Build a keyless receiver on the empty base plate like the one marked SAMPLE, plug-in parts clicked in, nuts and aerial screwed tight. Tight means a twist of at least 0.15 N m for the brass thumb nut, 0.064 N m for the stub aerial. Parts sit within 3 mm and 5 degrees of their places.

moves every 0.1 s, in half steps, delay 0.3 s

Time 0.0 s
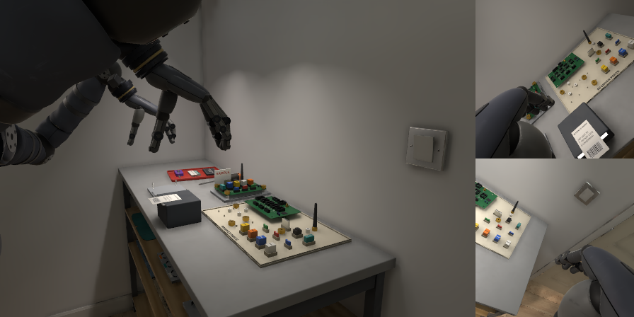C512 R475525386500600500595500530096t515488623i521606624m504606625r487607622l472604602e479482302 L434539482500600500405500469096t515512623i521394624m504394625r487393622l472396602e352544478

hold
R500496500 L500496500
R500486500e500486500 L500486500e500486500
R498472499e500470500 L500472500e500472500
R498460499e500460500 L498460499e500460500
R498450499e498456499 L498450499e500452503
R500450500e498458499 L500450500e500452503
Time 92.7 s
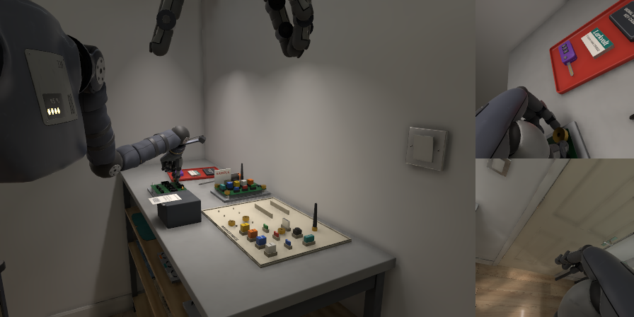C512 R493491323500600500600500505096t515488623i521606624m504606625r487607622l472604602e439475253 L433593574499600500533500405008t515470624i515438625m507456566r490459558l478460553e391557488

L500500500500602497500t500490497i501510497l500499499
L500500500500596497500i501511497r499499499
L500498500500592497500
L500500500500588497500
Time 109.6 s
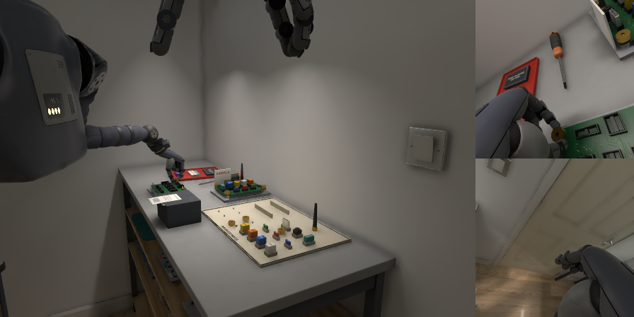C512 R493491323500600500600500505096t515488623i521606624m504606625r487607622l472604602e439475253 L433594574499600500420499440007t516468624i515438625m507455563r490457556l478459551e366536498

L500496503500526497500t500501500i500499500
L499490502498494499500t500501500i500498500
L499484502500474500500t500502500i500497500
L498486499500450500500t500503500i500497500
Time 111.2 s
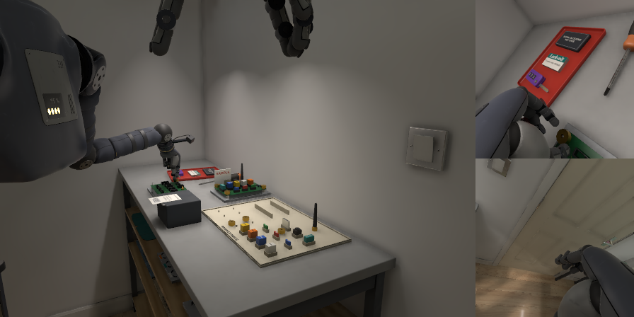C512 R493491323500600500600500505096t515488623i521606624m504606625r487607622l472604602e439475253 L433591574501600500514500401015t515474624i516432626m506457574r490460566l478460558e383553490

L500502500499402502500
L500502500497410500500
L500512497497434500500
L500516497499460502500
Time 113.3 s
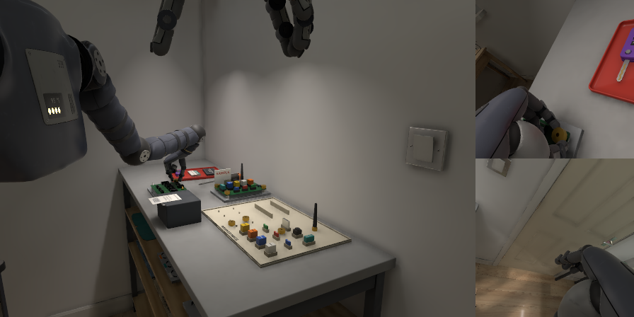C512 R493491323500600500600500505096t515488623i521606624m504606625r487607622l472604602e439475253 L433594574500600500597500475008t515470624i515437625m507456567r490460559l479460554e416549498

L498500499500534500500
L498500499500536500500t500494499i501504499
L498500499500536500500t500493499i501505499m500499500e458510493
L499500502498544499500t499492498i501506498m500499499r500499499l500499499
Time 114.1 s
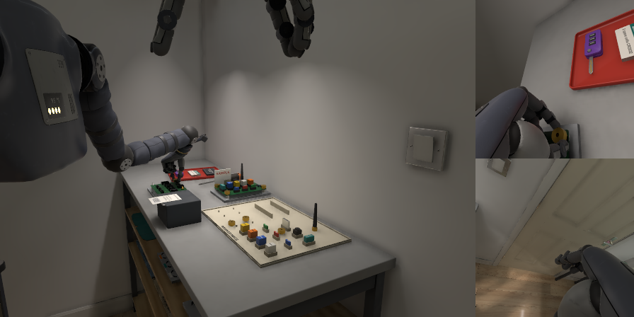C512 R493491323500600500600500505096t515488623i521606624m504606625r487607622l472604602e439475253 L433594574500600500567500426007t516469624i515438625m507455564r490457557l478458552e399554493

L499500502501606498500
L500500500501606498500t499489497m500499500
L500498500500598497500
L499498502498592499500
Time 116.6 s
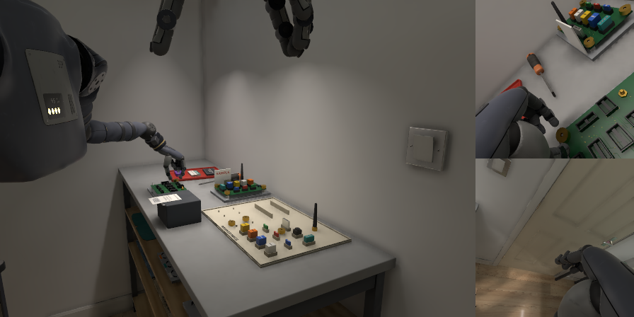C512 R493491323500600500600500505096t515488623i521606624m504606625r487607622l472604602e439475253 L433592574499600500409499458015t516474624i515432625m506457573r490459563l478460558e368535500

L500502500500402500500
L500500500502400501500r500501501
L500500500500400503500
L502500501499402502500
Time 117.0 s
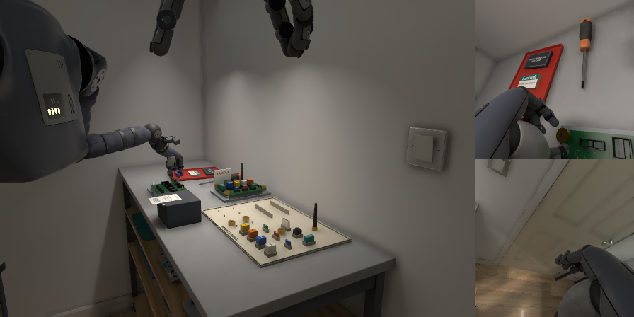C512 R493491323500600500600500505096t515488623i521606624m504606625r487607622l472604602e439475253 L433591574500600499458500409015t516474624i515432625m506457574r490459565l479460559e371547491

L500502500499402502500
L498502499499400502500
L498502499497400500500e603482530
L500500500496402502500
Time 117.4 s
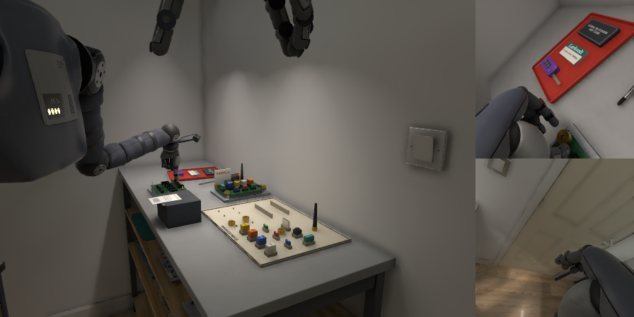C512 R493491323500600500600500505096t515488623i521606624m504606625r487607622l472604602e439475253 L433591574501600501540500408015t516474624i515432625m506456574r490460566l479460559e394557489

L501504498498416503500
L501514498499440502500
L498516499499466502500
hold
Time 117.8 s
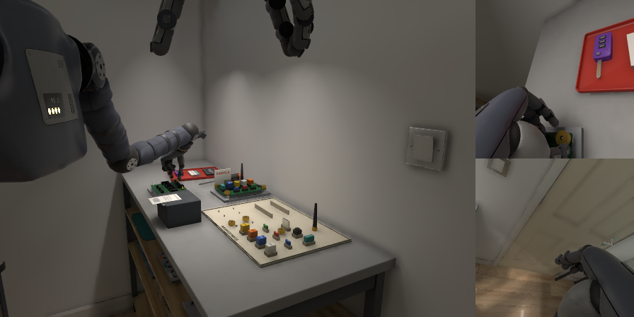C512 R493491323500600500600500505096t515488623i521606624m504606625r487607622l472604602e439475253 L433591574501600500591499459015t516474624i515432625m506456574r490460566l479460559e415551496

L498500499500498500500
hold
Lt499492500i500507500
Lt500489500i501510500
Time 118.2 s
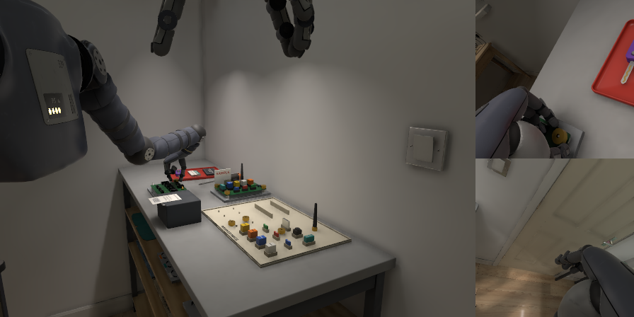C512 R493491323500600500600500505096t515488623i521606624m504606625r487607622l472604602e439475253 L433594574500600500598500480015t516474624i515432625m506456574r490460566l479460559e419549498

Lt500494500i501506500
Lt500497498i500500499m500500499r500500499
Lt501493497i501504498m500500497r500500497l500500498
Lt501489496i501508497
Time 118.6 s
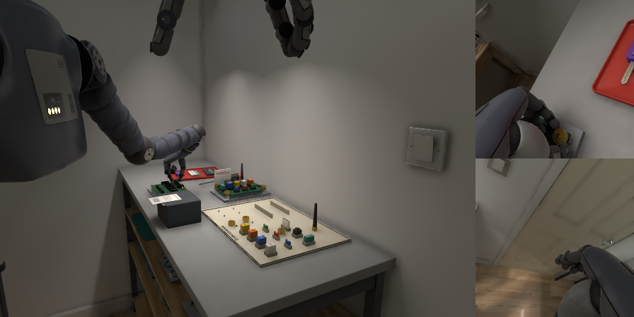C512 R493491323500600500600500505096t515488623i521606624m504606625r487607622l472604602e439475253 L433594574500600500598500480009t515471625i515438626m506456574r490460566l479460559e419549498

L499500502500524500500m500500497r500500497l501500497
L499500502500568500500t500487497i501509498m500500497r500500497
L499500502501596498500i501509497m500500497l501499498
L497500500501606498500t500488497m500500497r500500497l500500498e386530469
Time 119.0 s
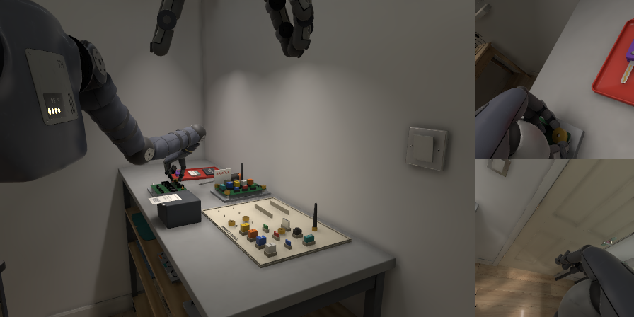C512 R493491323500600500600500505096t515488623i521606624m504606625r487607622l472604602e439475253 L433594574500600500597500478008t516470624i516438625m506456572r490460563l479460557e418550497

L496500499500608500500m500500497l500500498
L497500500500608500500m500500497r500499497l500500498
L497500500500608500500e392482491
L497500500501608498500m500500497r500499498l500499498
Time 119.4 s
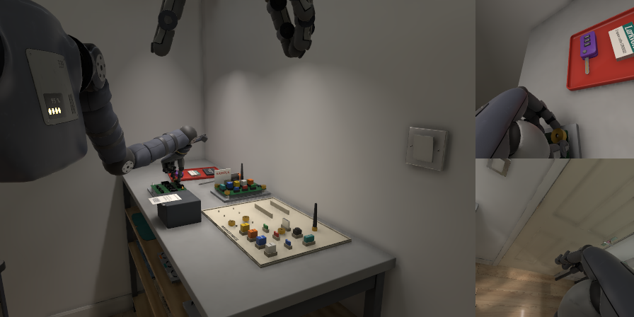C512 R493491323500600500600500505096t515488623i521606624m504606625r487607622l472604602e439475253 L433594574500600500559500419008t517470624i516439624m507456568r490460560l479460554e395556490

L497500500501606498500
L497500500501600498500
L498498503500596497500t498489497i502510497m500499498r500499499l500499499
L498500503498592499500
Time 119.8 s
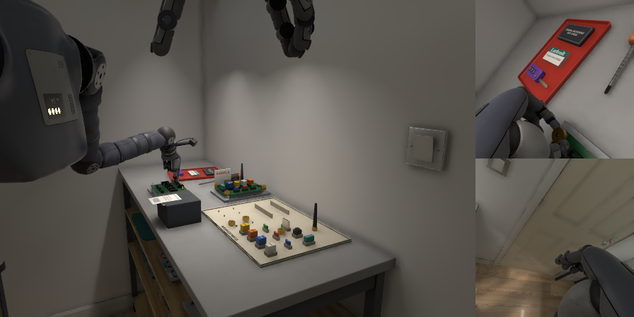C512 R493491323500600500600500505096t515488623i521606624m504606625r487607622l472604602e439475253 L433594574499600500481500402007t517469624i515438624m507456565r490459558l479459552e374550490

L498500503500588500500
L499500502500586497500t497490497r499499499
L500498500500588497500
L500498500500572497500
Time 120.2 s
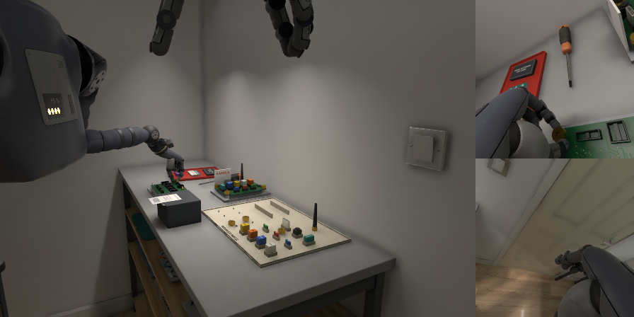C512 R493491323500600500600500505096t515488623i521606624m504606625r487607622l472604602e439475253 L433594574499600500421499438007t517468624i516437624m507455562r490458556l478458551e367538498

L502498501500538497500
hold
hold
L500498500t499492498i501509498r500499500
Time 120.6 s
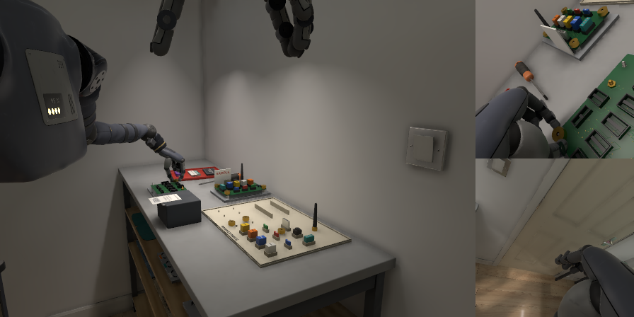C512 R493491323500600500600500505096t515488623i521606624m504606625r487607622l472604602e439475253 L433594574500600500401500486007t515468624i516437625m507455562r490458556l478458551e374534504

Lt500496499i501505499
Lt500499500i500501500r500501500
L500494500499492502500t500501500i500499500r500501500
L500486500500478503500t500502500i500497500
L498484499502458501500
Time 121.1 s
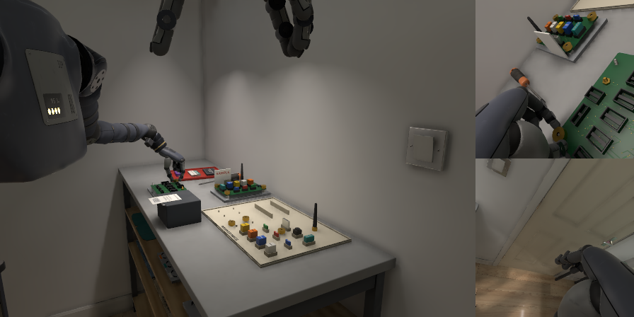C512 R493491323500600500600500505096t515488623i521606624m504606625r487607622l472604602e439475253 L433594574500600500400500491008t515469624i516437625m507455562r490457556l478458551e375534505

L498490499500436500500t500502500m500500501
L498498499500420500500t500503500m500501505r500502503l500501501e470532457
L500500500501414498500t500503500i499498500m500501506r500501506l501502505
L502500501501414498500m500500506r500501505l500501504e501540463
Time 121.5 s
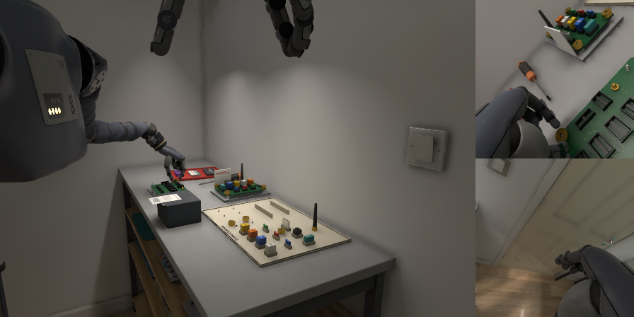C512 R493491323500600500600500505096t515488623i521606624m504606625r487607622l472604602e439475253 L433591574499600500405499468011t515471624i516435625m507455562r490458556l478458551e368535501

L502500501500410500500m500499504l501501506
L500502500500406500500t500501500i500499500m499499503r500500502
L500500500500406500500r500500502l501501503
L500500500499404502500m500500502r500500502
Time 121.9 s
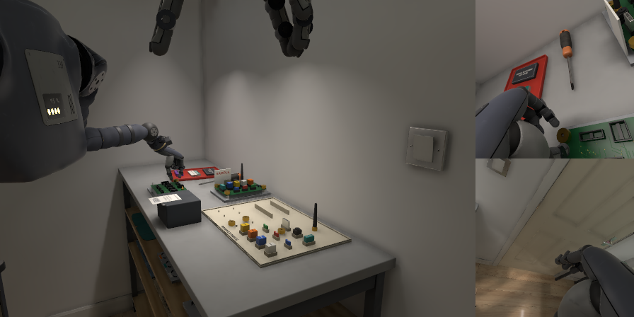C512 R493491323500600500600500505096t515488623i521606624m504606625r487607622l472604602e439475253 L433591574500600500444500417015t515474624i515432625m507456569r490460561l478460555e368544493

L500502500499404502500m500500502r500500502l500500501
L500502500499404502500r500500502l500500501
L500502500499404502500m500500501r500500502
L500500500499404502500m500501501e597494524
